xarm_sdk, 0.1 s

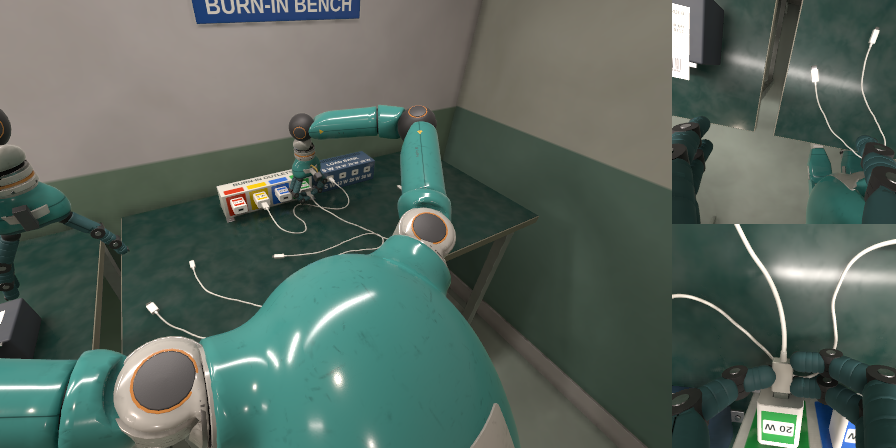R 553 -271 50, 2 -8 -100, 6 100 -8, 10, tips 0 -15 129, 12 13 130, -12 11 130. L 388 301 225, 0 0 -100, 0 -100 0, 126, tips 0 75 145, 12 -74 147, -12 -74 147. Base. Camera -158 182 600, 62 -49 -62, -61 -79 2
right.set_servo_cartesian([553.1, -271.1, 50.3, -175.6, 1.7, 176.9])
right.set_gripper_position(69)
right.move_thumb(0.0, -15.3, 129.0)
right.move_index(11.5, 13.0, 129.7)
right.move_middle(-11.5, 11.2, 129.7)
left.set_servo_cartesian([388.3, 301.3, 225.2, 179.9, 0.2, 0.1])
left.set_gripper_position(850)
left.move_thumb(0.0, 75.1, 145.4)
left.move_index(11.5, -74.0, 146.6)
left.move_middle(-11.5, -74.0, 146.6)
base.move(0.0, 0.0, 0.0)

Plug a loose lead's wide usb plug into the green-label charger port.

right.set_servo_cartesian([558.1, -272.0, 50.3, -175.9, 2.0, 176.8])
right.set_gripper_position(0)
right.move_thumb(0.0, -2.3, 121.1)
right.move_index(11.5, 1.3, 123.3)
right.move_middle(-11.5, 0.5, 124.0)
left.set_servo_cartesian([391.2, 300.8, 224.1, 180.0, 0.4, 0.1])
base.move(0.3, 0.0, 0.0)
